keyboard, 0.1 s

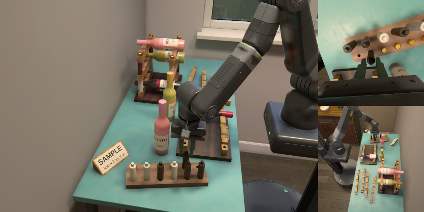R 102 659 711, 0 100 0, -99 0 14, 24. Base. Camera 757, 1 55 83, 100 -1 0

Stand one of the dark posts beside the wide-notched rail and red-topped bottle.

> x24
